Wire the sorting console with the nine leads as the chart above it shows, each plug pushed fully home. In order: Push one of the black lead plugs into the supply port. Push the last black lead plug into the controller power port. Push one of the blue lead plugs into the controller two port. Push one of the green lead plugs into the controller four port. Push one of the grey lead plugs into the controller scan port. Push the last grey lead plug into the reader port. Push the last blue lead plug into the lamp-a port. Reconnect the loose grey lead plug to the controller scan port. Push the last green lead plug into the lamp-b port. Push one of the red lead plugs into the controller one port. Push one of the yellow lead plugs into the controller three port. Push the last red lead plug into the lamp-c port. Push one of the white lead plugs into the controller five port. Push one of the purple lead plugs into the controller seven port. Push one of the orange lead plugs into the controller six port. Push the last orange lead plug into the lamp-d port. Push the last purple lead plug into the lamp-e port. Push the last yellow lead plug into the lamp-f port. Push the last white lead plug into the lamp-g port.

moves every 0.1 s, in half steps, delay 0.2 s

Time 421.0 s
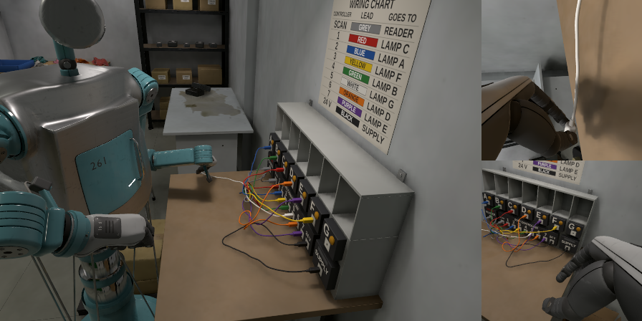C527 R451601359495586551597493522016t516525625i515569626m507544574e365545305 L461662539448574543436500423002t515466624i516444625m506455562e399630506

L503494484498564501500t503476490i505524489e439440569
L503494484500564500500t503474489i505527487e444434567
L500494481499564498500t504471487i506529484e449426570
L499494477499564498500
L497494472500564500500
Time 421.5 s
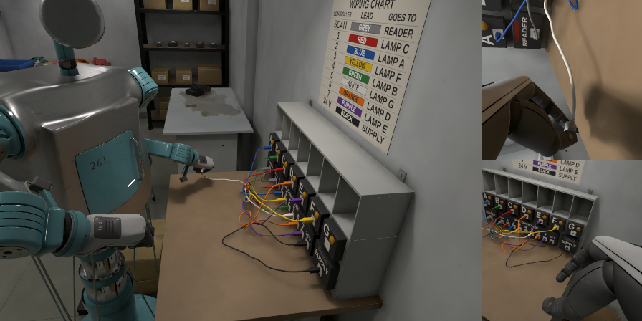C527 R451601359495586551597493522016t516525625i515569626m507544574e365545305 L463660536481574565404500472001t515465624i516444626m506455562e383616523

L496494468500564500500
L495496466500564500500
L493496466498564501500
L494498468498560501500e468444506
L494500470498556501500e430480441
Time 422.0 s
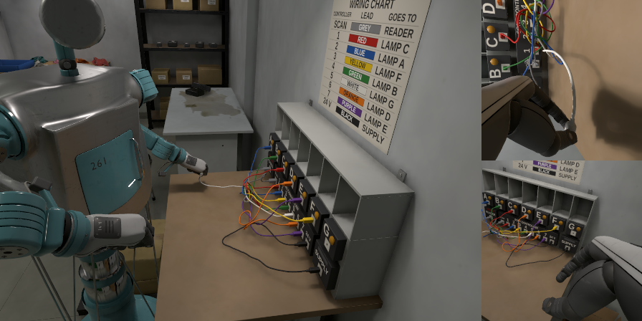C527 R451601359495586551597493522016t516525625i515569626m507544574e365546305 L464659527520574564404500529001t515465624i516444625m506455562e375595539

L494498477500548500500e426502417
L498494482501540497500e452504438
L502494487499532498500e475502464
L500496487499530498500t504475489i505525487e487500479
L499498485499530498500t503482493i503518492m500499499e492500490
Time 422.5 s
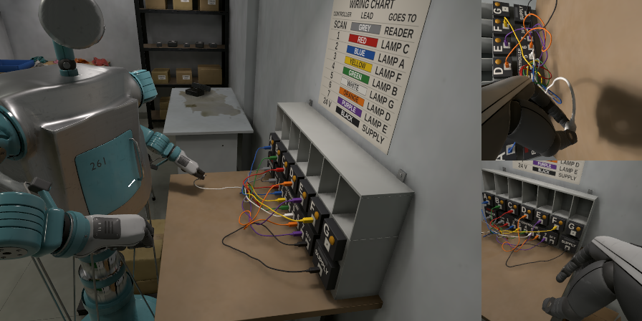C527 R451601359495586551597493522016t516525625i515569626m507544574e365545305 L463658520545574549426500568001t515465624i516444625m506455562e363589530

L499496479500534500500t502487496i502513495e500500500
L502494474500536500500e507500508
L504492467500538500500m500500501e512500517
L508486447500548500500e529496543
L515478417500558500500e540508550
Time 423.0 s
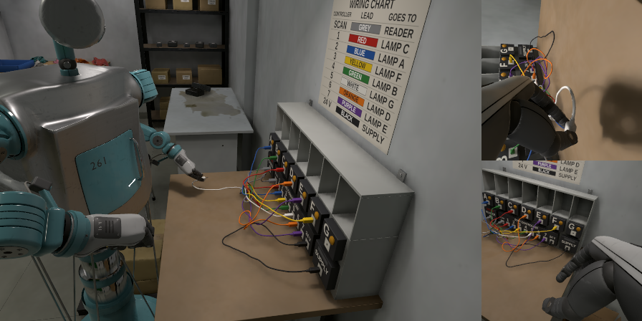C527 R451601359495586551597493522016t516525625i515569626m507544574e365545305 L464657514558574534449500586002t515466624i516444625m506454562e361589528

L519474399500564500500e554530543
L522472394499564498500t502483495i503516494e572540546
L523470393500564500500t503480493i504519492e597544556
L528468394500564500500t503477491i504522490e620550557
L540460398499552498500t503476490i501526487
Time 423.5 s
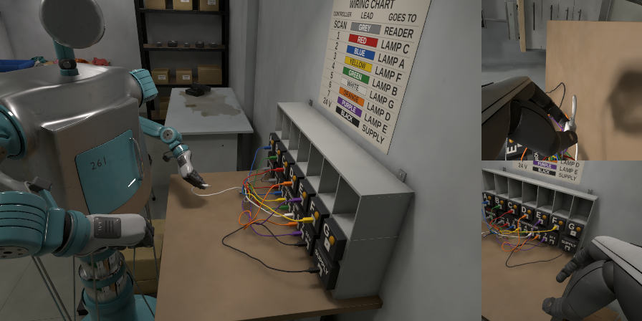C527 R451601359495586551597493522016t516525625i515569626m507544574e365545305 L469651490568574500500500600002t515466624i517443626m506454563e373594538

L556452401497536497500t507474488i497528484e644562520
L564446407497524497500t510473488i502530484
L570444411497518497500t511472487i504529484
L570444411498516494500i505529485e642554457
L572446411497514492500e636546440
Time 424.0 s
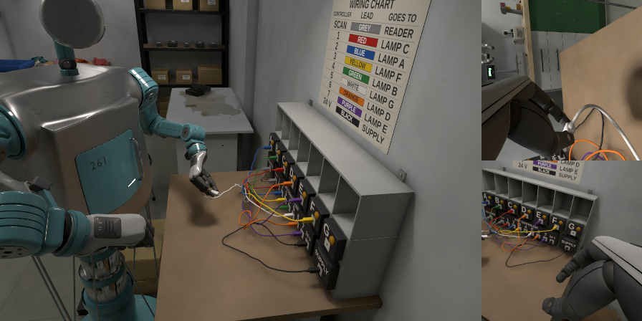C527 R451601359495586551597493522016t516525625i515569626m507544574e365545305 L482639463565572475536500593000t512465624i517444625m506454563e407609546

L570456405496514493500e625538425
L567470398494514494500e612532412
L562482395496514493500e593524406
L557490399496512493500e577516407
L549494412496510495500e559508419
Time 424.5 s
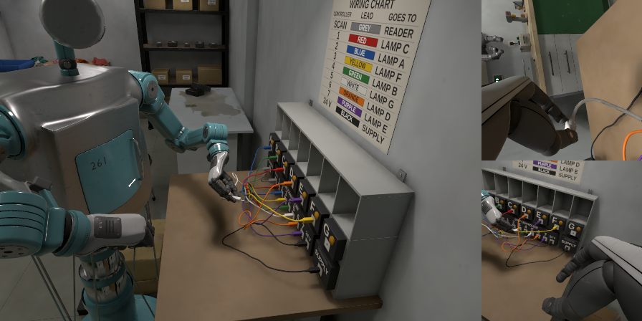C527 R452601359495586551597493522016t516525625i515569626m507544574e365545305 L500628438565568465547500588001t517465624i516444625m506454563e442620530

L539496428496510495500e545504432
L530496446
L521498461497504497500
L511498477t503472487i506529485
hold
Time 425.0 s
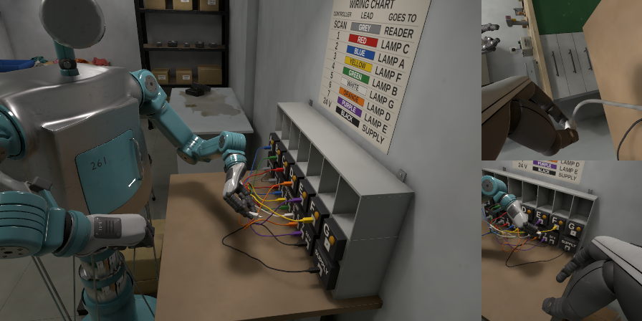C527 R452601359495586551597493522016t516525625i515569626m507544574e365545305 L511627419564565459554499584001t518465624i516444625m506454563e457622510

Lt502477490i505524488
L500500500498500501500t501484494i503517493m500500499
Lt501488496i503514495
Lt501487496i502513495
L504500494m500501500
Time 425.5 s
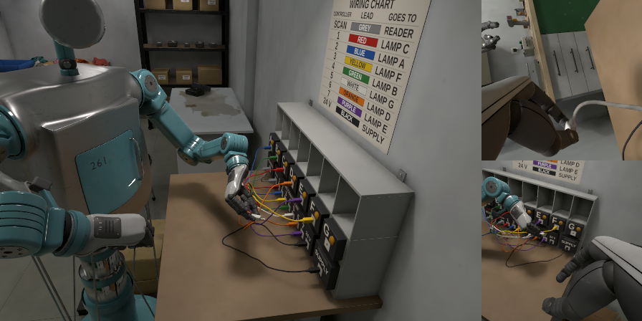C527 R451601359495586551597493522016t516525625i515569626m507544574e365545305 L512627417564564458555500584002t517466624i516444625m506454562e458622508

L518502479
L530502463
L535502454
L537502452
L539502453t502485495
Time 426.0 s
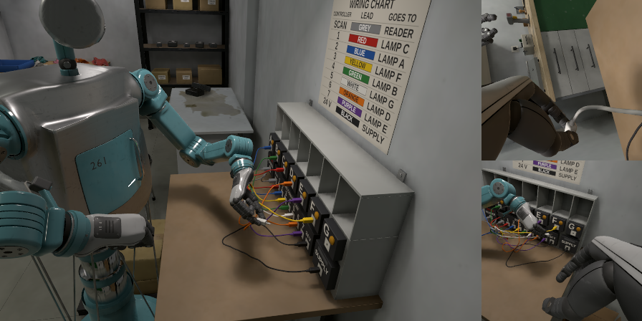C527 R452601359495586551597493522016t516525625i515569626m507544574e365545305 L517627411564564458555500584002t516467624i516444625m507455562e461622504

L536502456t502482494i502515494m500500501
L528500463t503479492i504518492
L519500475500500500500t503476491i504521491
L509500489t504474489i503524488
Lt506475490i497524487
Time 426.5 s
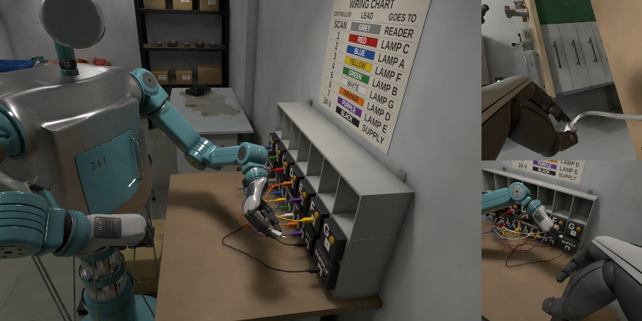C527 R452601359495586551597493522016t516525625i515569626m507544574e365545305 L525628401564564458555500583002t516467624i518445625m507455563e468618492

Lt508483494i501518492m500500499
Lt508486496i501512495
hold
hold
L509502489
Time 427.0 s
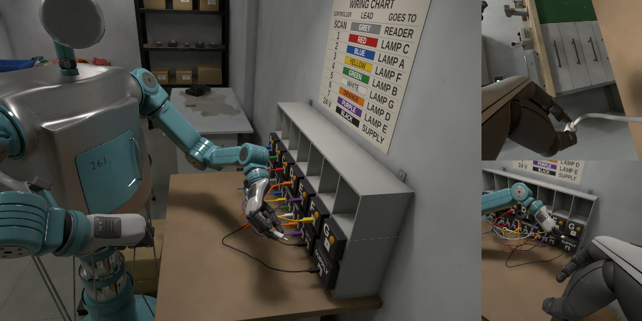C527 R451601359495586551597493522016t516525625i515569626m507544574e365545305 L526628400564564458555500583002t515467624i518444625m507455562e469618491

L517502475501498502500
L521502468
L523502467502498499500
L523502469502496499500t503481493i502514495m500500501
L522500472t501483494i502513495e520478479
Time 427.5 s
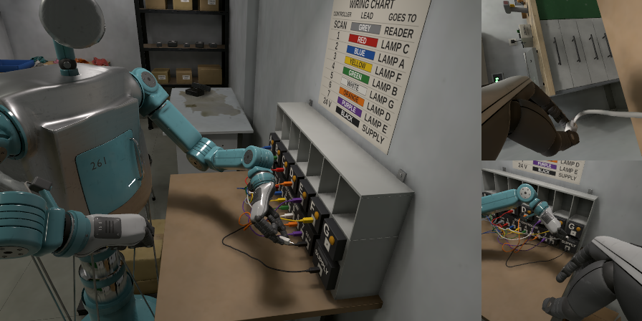C527 R452601359495586551597493522016t516525625i515569626m507544574e365545305 L530628395564565458554500584002t518467625i516445625m507455562e470616487

L518502473t501485495i502511496e522476489
L516502480500498500500i502512495e518480490
L509500489
hold
L499500498
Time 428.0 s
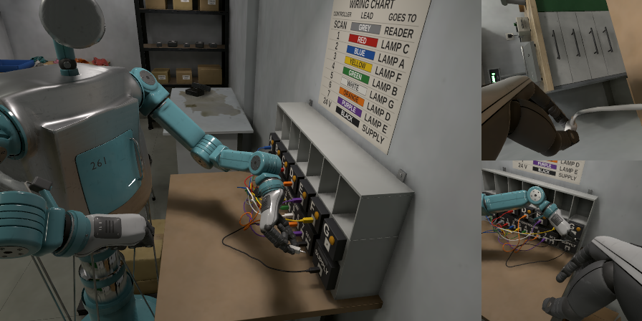C527 R452601359495586551597493522016t516525625i515569626m507544574e365545305 L535629389565565460553500585002t518466624i516444625m507455563e475611481

hold
hold
L507502502501488502500t500487496i502511497e504498507
L515504506499474504500t500488496e505496509
L525506511501460508500i502510497e501498504
L529506511501452510500t501489496e502496493
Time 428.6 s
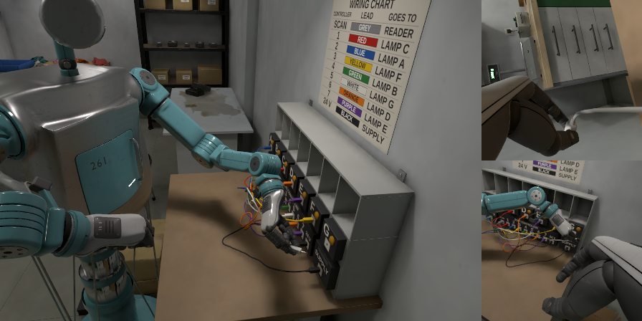C527 R451601359495586551597493522016t516525625i515569626m507544574e365545305 L536629389566566464547500588002t517466624i516443625m507455563e476610481

L531508511503448509500t501489497e497500478
L534508512503446509500t502487496i502512495
L532510513503452508500t502485495i502514494
L529512511501460504500t503482494i502516494
L524512509500470500500t503480493i502517493
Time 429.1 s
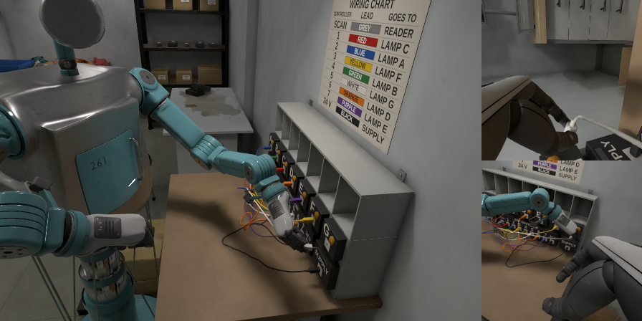C527 R451601359495586551597493522016t516525625i515569626m507544574e365545305 L544631393569572496506501600002t516467624i517444625m507455563e475610478

L517508507500478500500t504478492i503519492
L508504504t503480493i502517493
Lt503487496i500511496m500500499
Lt503490497i498509497
hold
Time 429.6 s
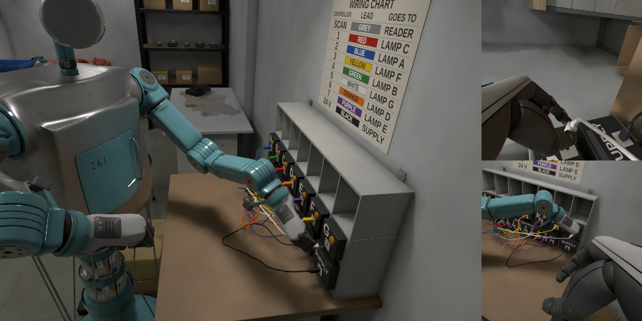C527 R451601359495586551597493522016t516525625i515569626m507544574e365545305 L548633396568573510486500599002t515466624i517444626m507455563e473610472

hold
L504500501499494503500
L509500501498488507500
L509498501499488509500
L507498502500490506500
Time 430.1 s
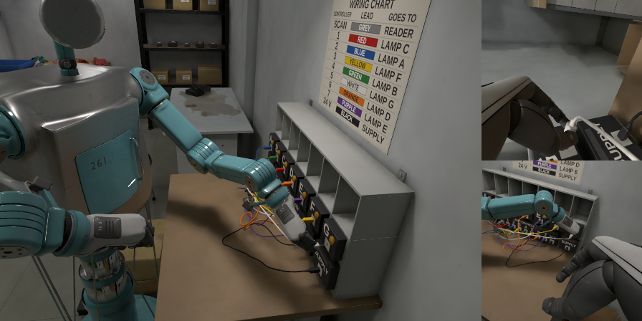C527 R451601359495586551597493522016t516525625i515569626m507544574e365545305 L549633396567573511483501599002t516466624i516443626m507455562e473610471

hold
L502500499501498502500
hold
L500500500
hold
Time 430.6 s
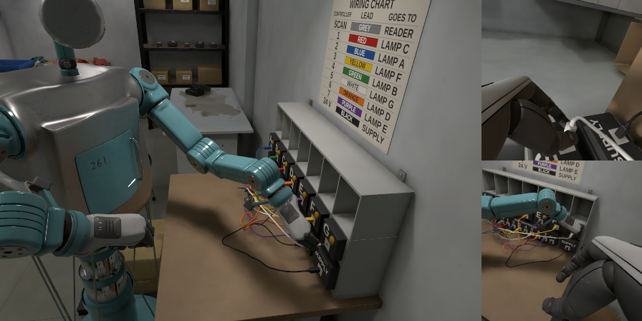C527 R451601359495586551597493522016t516525625i515569626m507544574e365545305 L550633396563576515477500597002t516466624i516443626m507455562e474608469

L500500500498502501500
L502500499499504503500
L504500501499504504500
L509498501
L509500503
L509500503
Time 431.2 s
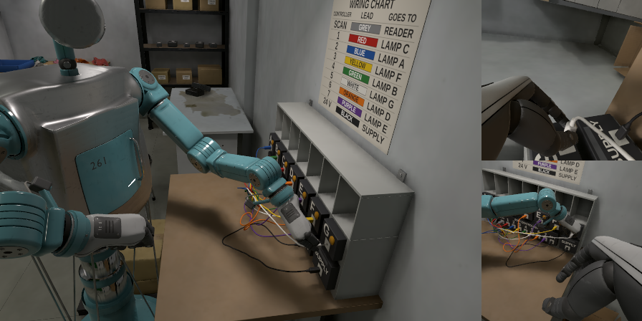C527 R451601359495586551597493522016t516525625i515569626m507544574e365545305 L550633396562577513479500598002t516466624i516443626m507455562e475608469

L509500501
hold
Lt502488496i502510496m500500501
Lt501486495i502512495
Lt501484494i502514494
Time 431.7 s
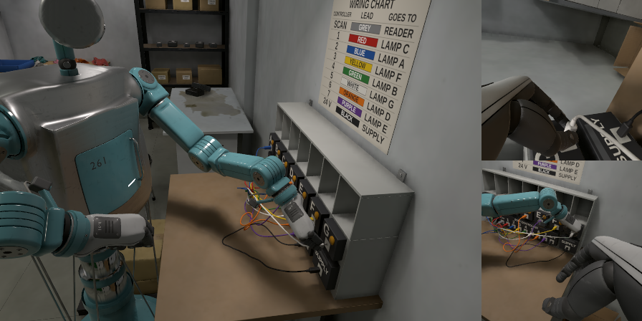C527 R451601359495586551597493522016t516525625i515569626m507544574e365545305 L552633397561578513480500598002t516467624i516444626m507455562e475607469

Lt502481494i503516494
Lt502479493i503518493
Lt503477492i504520492
hold
Li504520491
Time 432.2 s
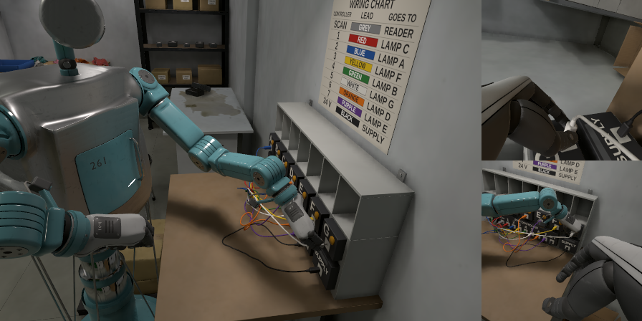C527 R451601359495586551597493522016t516525625i515569626m507544574e365545305 L552633397561578513480500598002t516466624i516444625m507455563e475607469

hold
hold
L504500501t503474489i505523489
L507500502t504467484i506530483
L512500504t504466483i506531483
L517500507t504465483i507532482
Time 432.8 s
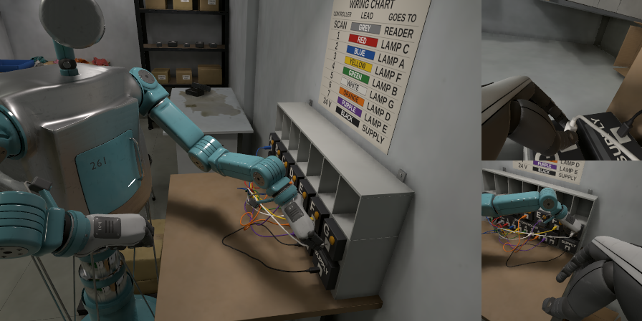C527 R451601359495586551597493522016t516525625i515569626m507544574e365545305 L552633397561578513480500598002t516466624i516445625m507455563e476607469

L522500509
L523500511i506533482
L525500513
L527502512
hold
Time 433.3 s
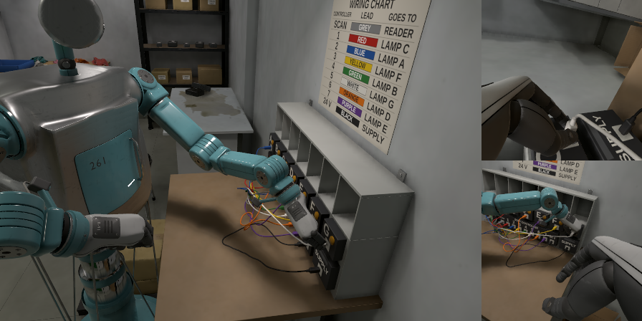C527 R451601359495586551597492522016t516525625i515569626m507544574e365545305 L554633397561578512480500598001t517466624i516445625m507455563e477605469

Li506534480
hold
hold
L508500506t501482493i503519492
L501500502t499500500i499500500
L500500500t500501500i500499500
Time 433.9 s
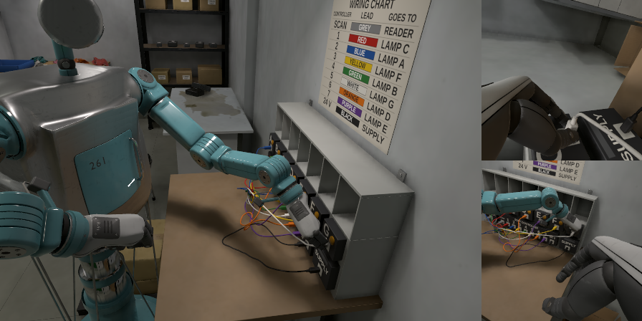C527 R451601359495586551597492522016t516525625i515569626m507544574e365545305 L555633397561578512480500598001t518465624i517444626m507455563e477604469

L498498501t501501500i501498500
L485484499t501501500i501499500
L466466499498498501500t500502500i500498500e501506516
L443450513492498507500t499508500i499491499m500502503e509508547
L425446533482498516500t498508500i498490499m500503505e514508573
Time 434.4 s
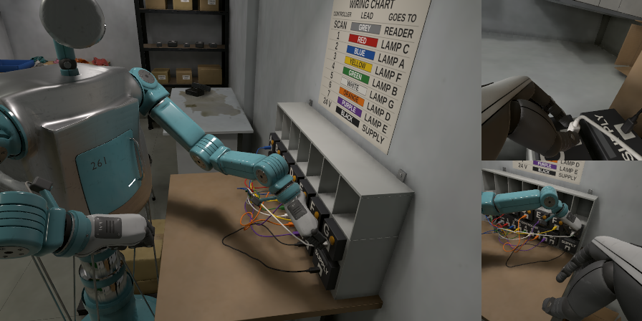C527 R452601359495586551597493522016t516525625i515569626m507544574e365545305 L553631397562578513480500598005t518468624i517441626m507455563e476605469

L416452559474496530500t498505500m500501507e504518589
L416460578466492539500m500500506e492524597
L416464589466492545500m500499506e482526597
L416462591468492549500m499499504
L416464591471492552500
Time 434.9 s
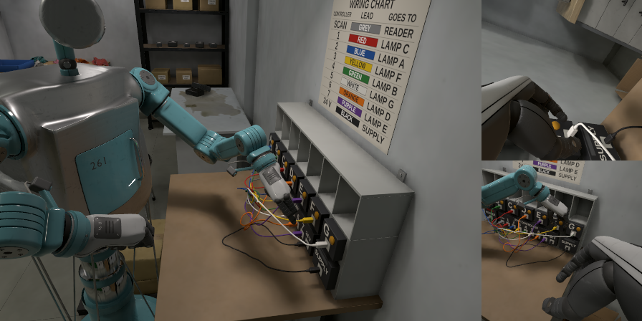C527 R451601359495586551597493522016t516525625i515569626m507544574e365545305 L532619409543590497473516595016t516475624i515431625m507457571e477610488

L418464590475492552500
L418464590478492554500m500500501
L420466588480492555500
L423468585486492553500
L427470579490492552500
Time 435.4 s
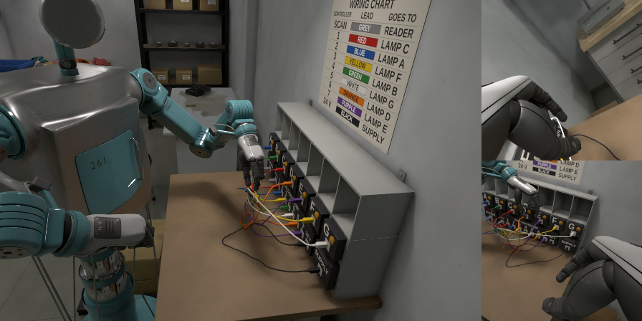C527 R452601359495586551597492522016t516525625i515569626m507544574e365545305 L511610430506597477459524588017t516475624i515431625m506457574e469614508

L438474567494494546500e475502538
L449480555496496537500e480502528
L461484542497498528500e484500522
L474490530499498522500
L488494515
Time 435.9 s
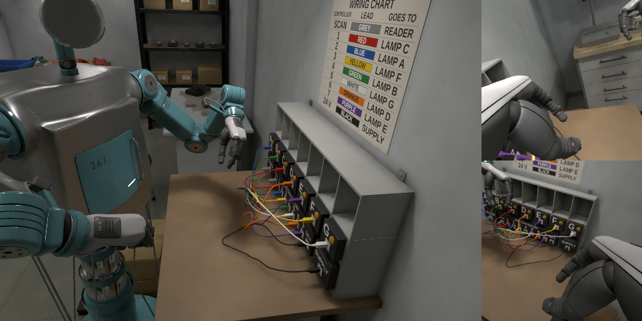C527 R451601359495586551597493522016t516525625i515569626m507544574e365545305 L491602449468588466445512583017t516475624i515431625m506457574e461615520

hold
L500500500
hold
hold
L500504519503504491500
L501508540508510479500
